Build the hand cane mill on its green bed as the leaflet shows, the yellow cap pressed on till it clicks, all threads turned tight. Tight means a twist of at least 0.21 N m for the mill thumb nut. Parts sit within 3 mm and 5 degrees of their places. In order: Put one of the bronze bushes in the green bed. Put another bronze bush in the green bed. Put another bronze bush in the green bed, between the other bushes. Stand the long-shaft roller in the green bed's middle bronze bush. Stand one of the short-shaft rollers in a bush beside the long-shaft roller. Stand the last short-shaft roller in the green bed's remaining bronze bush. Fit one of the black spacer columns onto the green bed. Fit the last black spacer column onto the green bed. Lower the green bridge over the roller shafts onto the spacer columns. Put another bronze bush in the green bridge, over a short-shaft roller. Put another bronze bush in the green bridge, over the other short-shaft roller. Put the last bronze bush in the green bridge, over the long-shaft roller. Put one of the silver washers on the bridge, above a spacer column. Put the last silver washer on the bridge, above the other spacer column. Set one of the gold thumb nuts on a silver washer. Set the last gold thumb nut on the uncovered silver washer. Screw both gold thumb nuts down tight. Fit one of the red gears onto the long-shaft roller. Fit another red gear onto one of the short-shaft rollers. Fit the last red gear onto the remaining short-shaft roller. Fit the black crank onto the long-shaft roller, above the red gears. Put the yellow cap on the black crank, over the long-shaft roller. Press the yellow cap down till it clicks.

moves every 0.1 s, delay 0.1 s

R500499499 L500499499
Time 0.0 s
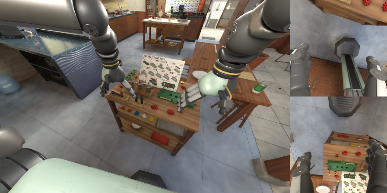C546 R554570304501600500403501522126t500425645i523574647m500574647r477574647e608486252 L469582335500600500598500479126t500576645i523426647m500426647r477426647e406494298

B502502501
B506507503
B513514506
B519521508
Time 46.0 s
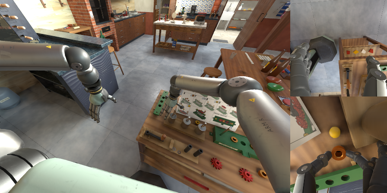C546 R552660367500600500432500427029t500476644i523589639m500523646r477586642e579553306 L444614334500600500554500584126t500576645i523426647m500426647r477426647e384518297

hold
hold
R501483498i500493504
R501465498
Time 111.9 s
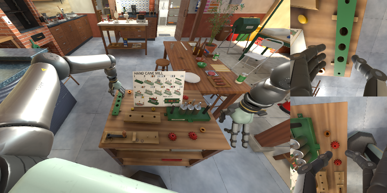C546 R601611304500600501501501400028t500476645i523602629m500523647r477600632e640525243 L443644393500600500400500501060t500540645i523462647m500462647r477462647e418544328

R493496482e500494492
R497498493
hold
hold
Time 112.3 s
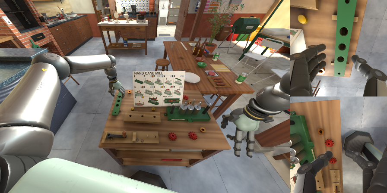C546 R600610300500600501501501400028t500476645i523602629m500523647r477600632e640523240 L443644393500600500400500501060t500540645i523462647m500462647r477462647e418544328

hold
hold
hold
R499500499 L498498499
hold
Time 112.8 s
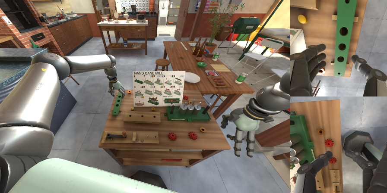C546 R600610300500600500501500400028t500476645i523602629m500523647r477600632e640523240 L443644393500600500400500501060t500540645i523462647m500462647r477462647e418543328

R499499499
R499499499
L500499498
L499504498
L497517499
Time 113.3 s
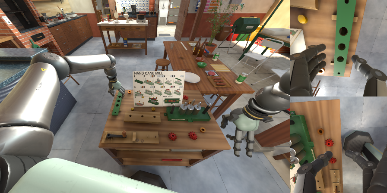C546 R600610300500600500501500400028t500476645i523602629m500523647r477600632e640523240 L443645393500600500400500501060t500540645i523462647m500462647r477462647e418544328

L495529499500499500500
L494535499
L496533499
L498525498
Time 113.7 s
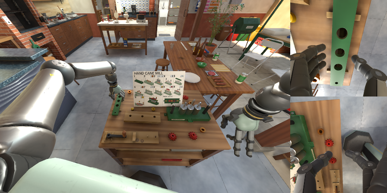C546 R600611300500600500501500400028t500476645i523602629m500523647r477600632e640523240 L441659393500600500400500500060t500540645i523462647m500462647r477462647e420552329

L499515498
L500507498
hold
hold
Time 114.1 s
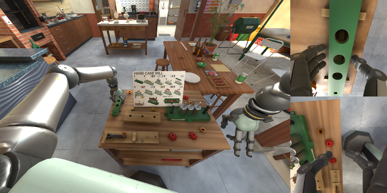C546 R600610300500600500501500400028t500476645i523602629m500523647r477600632e640523240 L441663393500600500400500501060t500540645i523462647m500462647r477462647e420555329

Lt500497500i500503500m500503500r500503500
Lt500494500i500506500m500506500r500506500
Lt500491500i500510500m500510500r500510500
Lt500489500i500510500m500510500r500510500
Lt500490498i500505499m500505499r500505499
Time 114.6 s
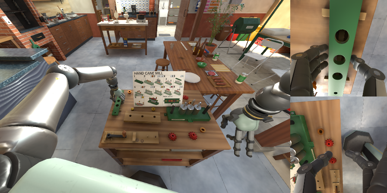C546 R600611300500600500501500400028t500476645i523602629m500523647r477600632e640523240 L441663393500600500400500500045t500533645i523471647m500470647r477470647e420555329

Lt500477492i500510497m500510497r500510497
Lt500462483i500518494m500518494r500519494
Lt500458479i500522493m500522493r500522493
Lt500457478i500524492m500524492r500525492
Lt500458479
hold
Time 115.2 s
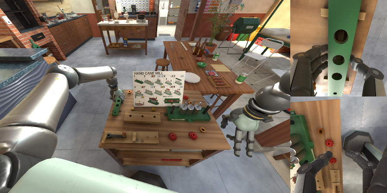C546 R600610300500600500501500400028t500476645i523602629m500523647r477600632e640523240 L441663393500600500400500501041t500530644i523472646m500471646r477471646e420555329

hold
L500482495500501500500
L500466490500504500500
L499453482501507500500e477465491
L499445471501510500500e471464486
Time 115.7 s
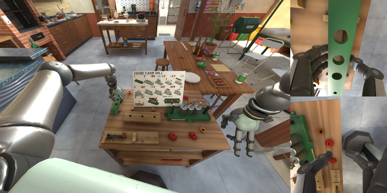C546 R600611299500600500501500400028t500476645i523602629m500523647r477600632e640523239 L440653388500600500400500506041t500530644i523472646m500471646r477471646e413547326

L502445468501512500500e473468484
L506447468500513500500e480471485
L511450471500512500500e488473488
L516450473500512500500e493476490
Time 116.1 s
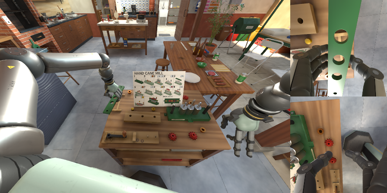C546 R600610300500600500501500400028t500476645i523602629m500523647r477600632e641523240 L442635377500600501402500522041t500530644i523472646m500471646r477471646e404537321

L521450476500512500500e500476493
L526453480500512500500e509477498
L536463486500515500500e522475504
L547476491500518500500e535476510
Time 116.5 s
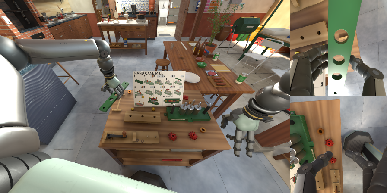C546 R600610300500600500501500400028t500476645i523602629m500523647r477600632e641523240 L454615368500600501410500543041t500530644i523472646m500471646r477471646e404524317

L553486497500520500500e543483515
L554491501500520500500e546490516
L554493505500521500500e549493515
L550493505500520500500e549495512
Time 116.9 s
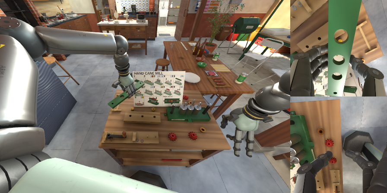C546 R600611300500600500501500400028t500476645i523602629m500523647r477600632e640523240 L477613368500600500427500568041t500530644i523472646m500471646r477471646e422519323

L542492506500517499500e543497509
L531493505501512499500e534499506
L515495502501506500500e519499502
L503495499e508500501
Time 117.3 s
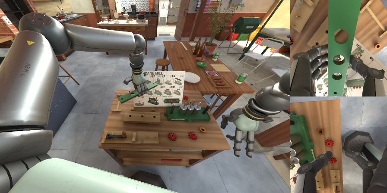C546 R599611299500600500501500400028t500476645i523602629m500523647r477600632e640523240 L491612371500600500441500581041t500530644i523472646m500471646r477471646e435518325

Le502500500
L498495499500500499500
hold
hold
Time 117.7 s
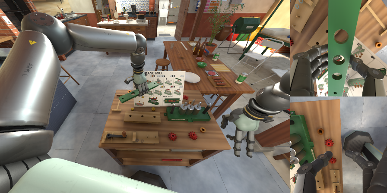C546 R600610299500600500501500400028t500476645i523602629m500523647r477600632e640523240 L492611371500600500442500581041t500530644i523472646m500471646r477471646e436518325

L499496498 B500500499
B500500493
B500500482
B500500469
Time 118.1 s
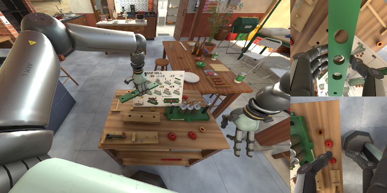C546 R600610299500600500501500400028t500476645i523602629m500523647r477600632e640523240 L491612371500600500441500581041t500530644i523472646m500471646r477471646e435518325

B500500456
B500500445
B500500437
B500500432
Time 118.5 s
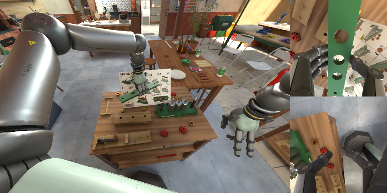C546 R600610299500600500501500400028t500476645i523602629m500523647r477600632e640523243 L491611371500600500442500581041t500530644i523472646m500471646r477471646e433518323

B500501428
B500501426
B500500425
B500500429
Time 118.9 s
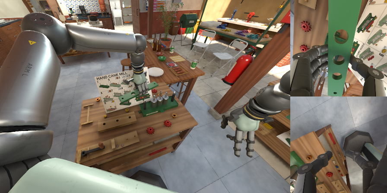C546 R600610299500600500501500400028t500476645i523602629m500523647r477600632e640523239 L491611371500600500441500581041t500530644i523472646m500471646r477471646e435518325

B500500434
B500500442
B500500453
B499501463
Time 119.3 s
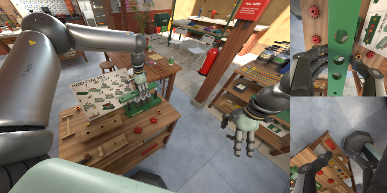C546 R599611299500600500501501400028t500476645i523602629m500523647r477600632e639523242 L491611371500600500442500581041t500530644i523472646m500471646r477471646e433518324

B499501476
B500500489
hold
Lt500459480i500524493
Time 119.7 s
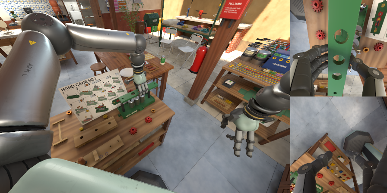C546 R599610300500600501501501400028t500476645i523602629m500523647r477600632e640523240 L491611371500600500441500581041t500530644i523472646m500471646r477471646e435518325

hold
hold
hold
hold
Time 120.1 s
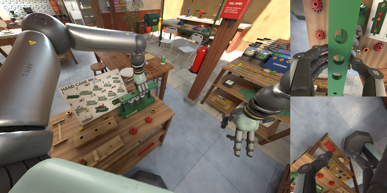C546 R600610299500600500501500400028t500476645i523602629m500523647r477600632e640523240 L491611371500600500441500581041t500530644i523472646m500471646r477471646e435518325

hold
L497499499
L495502499499500500500
L495501499
hold
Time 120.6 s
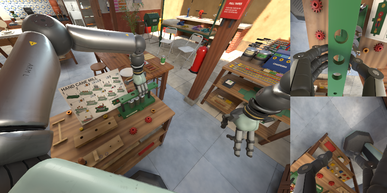C546 R600610299500600500501500400028t500476645i523602629m500523647r477600632e640523240 L490613371500600499441501581041t500530644i523472646m500471646r477471646e435519326

hold
Lt500460481i500523493m500523493r500524493
L498495500
L493496509500500499500
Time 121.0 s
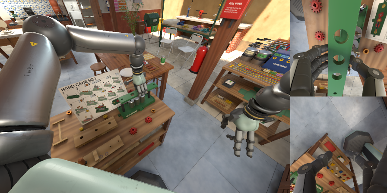C546 R600610299500600500501500400028t500476645i523602629m500523647r477600632e640523240 L490613372500600499442501581041t500530644i523472646m500471646r477471646e435519326

L488497518
L485497523499499500500
L485498523
L489501516
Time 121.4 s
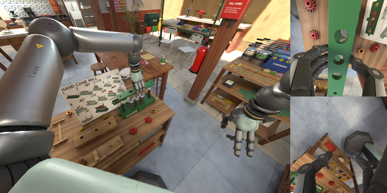C546 R600610299500600500501500400028t500476645i523602629m500523647r477600632e640523240 L484614381501600498441502581041t500530644i523472646m500471646r477471647e437521327

L493504507
L497507502
L499510499
L500516498t500461482r500523492
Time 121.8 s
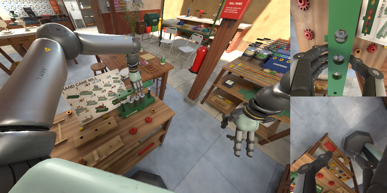C546 R600610299500600500501500400028t500476645i523602629m500523647r477600632e640523240 L483619384500600498441502581041t500530644i523472646m500471646r477471647e438524328

L499520498
L499517498
L499510499501499499500
L499506499
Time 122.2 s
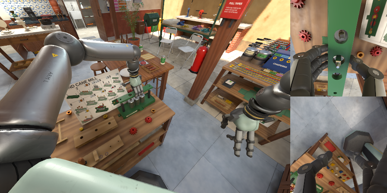C546 R600610299500600500501500400028t500476645i523602629m500523647r477600632e640523239 L483628383500600498441502581041t500530644i523472646m500471646r477471647e438529329

L499505498500500500500
L500501498
L500497498
hold
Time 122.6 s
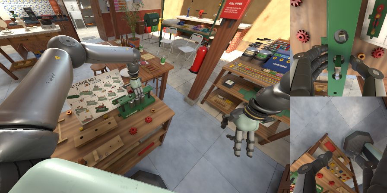C546 R600610299500600500501500400028t500476645i523602629m500523647r477600632e640523239 L483631384501600498441502580041t500530644i523472646m500471646r477471646e438531330

hold
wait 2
L499500499
L499504499
L499504499
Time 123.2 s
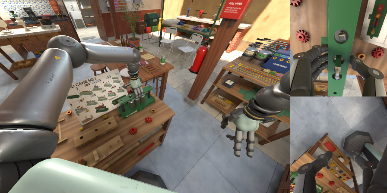C546 R600610299500600500501500400028t500476645i523602629m500523647r477600632e640523240 L483632384501600498441502580041t500530644i523472646m500471646r477471646e438533330

L499500499
hold
L499496497
L499496496
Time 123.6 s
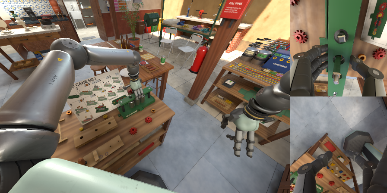C546 R600610299500600500501500400028t500476645i523602629m500523647r477600632e640523239 L483634384501600498441502580041t500530644i523472646m500471646r477471646e438533330

L500496497
hold
L501496499
hold
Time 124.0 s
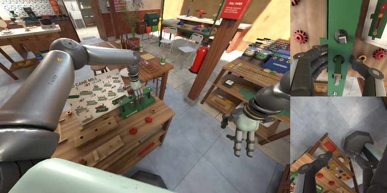C546 R600610299500600500501500400028t500476645i523602629m500523647r477600632e640523239 L483635383501600498441502580041t500530644i523472646m500471646r477471646e438533330

L500495500
L499495499
L498496499e501508502
L498500498e500510502
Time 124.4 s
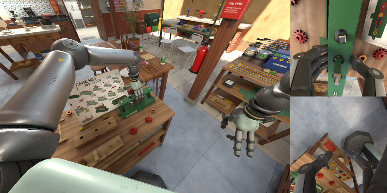C546 R600610299500600500501500400028t500476645i523602629m500523647r477600632e640523240 L483635384501600498441502580041t500530644i523472646m500471646r477471646e439534330

L499504498e504508502
L500501498e505503501
Le503499500
hold
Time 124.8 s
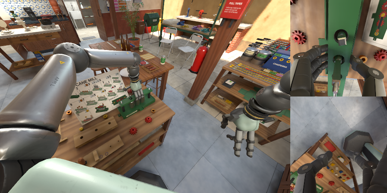C546 R600610299500600500501500400028t500476645i523602629m500523647r477600632e640523239 L483637384501600498441502580041t500530644i523472646m500471646r477471646e438536331

L499496498
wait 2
L499499498t500479494i500512497m500512497r500512497
Lt500501500i500501500m500501500r500501500
Li500499500m500499500r500499500
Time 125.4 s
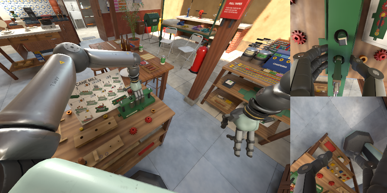C546 R600610300500600500501500400028t500476645i523602629m500523647r477600632e640523240 L483637384501600498441502580043t500532644i523471647m500471646r477471647e438537331

hold
L499500499t500499500i500499500m500499500r500499500
Lt500500499i500499500m500499500r500499500
Lt500504500i500495500m500495500r500495500
Lt500505500i500494500m500494500r500494500
Lt500505500m500496500r500496500
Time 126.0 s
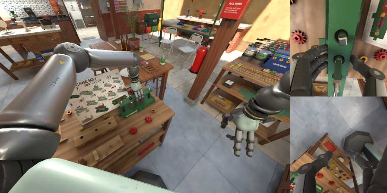C546 R600610300500600500501500400028t500476645i523602629m500523647r477600632e640523240 L483637384501600498441502580050t500535644i523467647m500467647r477467647e438537331

Lt500502500i500498500
L499494499
L499484499
L499482499
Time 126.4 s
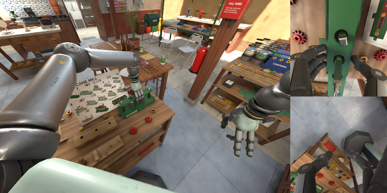C546 R600610300500600500501500400028t500476645i523602629m500523647r477600632e640523240 L483636384501600498441502580056t500538644i523464647m500465647r477464647e438535331

hold
L499498498
hold
hold
hold
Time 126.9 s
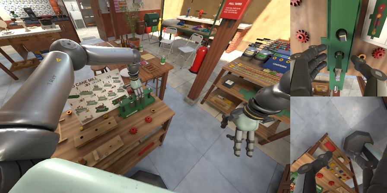C546 R600610300500600500501500400028t500476645i523602629m500523647r477600632e640523240 L483632384501600498440502580056t500538644i523464647m500465647r477464647e437534331

hold
L498499499
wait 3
Lt500502501i500496501m500497500r500496501
Lt500511504i500484501m500488503r500484501
Lt500522504i500455496m500475503r500455496
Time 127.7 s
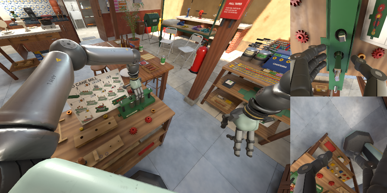C546 R600610300500600500501500400028t500476645i523602629m500523647r477600632e640523240 L483632384501600498440502580062t500541646i523459648m500461647r477459648e437534331

Lt500530501i500449490m500468500r500449490
Lt500527498i500454483m500474497r500454483
Lt500519497i500477488r500477488
Lt500510497i500488491r500488491
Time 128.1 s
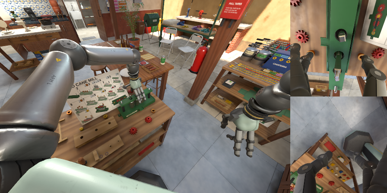C546 R600610300500600500501500400028t500476645i523602629m500523647r477600632e640523240 L483632384501600498440502580125t500571647i523404635m500428647r477404635e437534331

Li500494495r500494495
Li500495496r500495496
L499492499t500498499m500503500
L499479499t500494500m500507500
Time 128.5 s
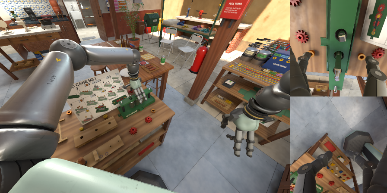C546 R600610300500600500501500400028t500476645i523602629m500523647r477600632e640523240 L483631384501600498441502580126t500574645i523398630m500427647r477398630e437533331

L499471499501500500500t500491500m500510500
L499472498502500500500t500490500m500510500
L498480498t500491500m500510500
L498490499t500492500m500510500
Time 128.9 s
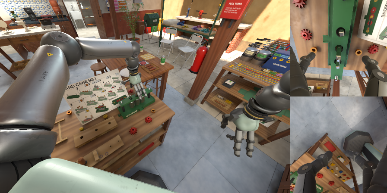C546 R600610300500600500501500400028t500476645i523602629m500523647r477600632e640523240 L483621384501600500441500580108t500564646i523399630m500439647r477399630e436529329

Lt500494500m500511500
Lt500494499m500511499
Lt500493499m500511500
Lt500492499m500511500
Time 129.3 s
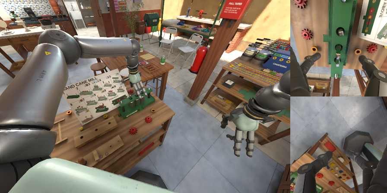C546 R600610300500600500501500400028t500476645i523602629m500523647r477600632e640523240 L483620384501600500441501580085t500556645i523399630m500453646r477399630e436527329

L499499498t500492500m500511500
Lt500491500m500512500 B498502501
Lt500491500m500505500 B491510506
Lt500491500m500505500 B480521512
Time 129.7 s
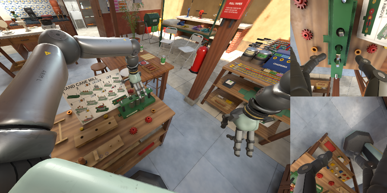C546 R599611299499600500501500400028t500476645i523602629m500523647r477600632e638523239 L482620384500600500440500580063t500547645i523399630m500466647r477399630e434527328

Lt500491500m500504500 B470530517
Lt500491500m500503500 B466534520
Lt500497500m500503500 B468534520
Lt500486497i500501500m500523493r500501500 B474527516
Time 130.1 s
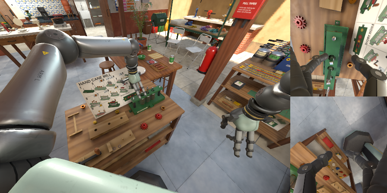C546 R600609300500600501502501400028t500476645i523602629m500523647r477600632e641523241 L483619384501600500440501580052t500538645i523399630m500469647r477399630e436527330

Lt500498500i500499499m500501500r500499499 B485516509
Lt500497500i500498498m500495501r500498498
Lt500500501i500497498r500497498
Li500496496r500496496
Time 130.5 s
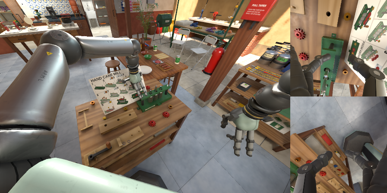C546 R600611300500600500501500400028t500476645i523602629m500523647r477600632e640523241 L483620384501600500441501580045t500533645i523400632m500471646r477400632e437528329

Li500497497r500497497
hold
hold
hold
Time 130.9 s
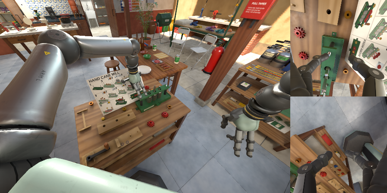C546 R600610300500600501501501400028t500476645i523602629m500523647r477600632e640523240 L483620384501600500440500580045t500533645i523397629m500469647r477397629e436527329

hold
hold
hold
L485502489500502500500
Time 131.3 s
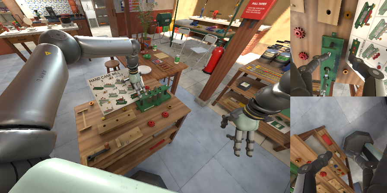C546 R600611300500600500501500400028t500476645i523602629m500523647r477600632e640523240 L483620384501600500441501580045t500533645i523397629m500469647r477397629e435527329

L470505479501505500500
L460508473501507500500
L456510471501508500500
L454511471500508500500
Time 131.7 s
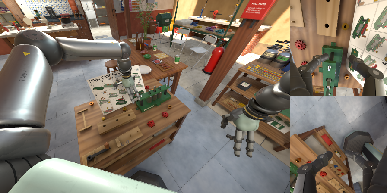C546 R600610300500600501501501400028t500476645i523602629m500523647r477600632e640523240 L468624374500600501448499586045t500533645i523397629m500469647r477397629e417527325

L453511472500508501500
L453510474500508501500e459503479
L453511475500508500500e461504477
L451511476500508500500
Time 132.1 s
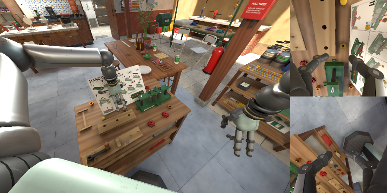C546 R600610300500600500501500400028t500476645i523602629m500523647r477600632e640523240 L447629362500600501460499591045t500533645i523397629m500469647r477397629e396529314

L451510478500508500500
L450510480500508501500
L449511484500509501500
L449511488500508500500
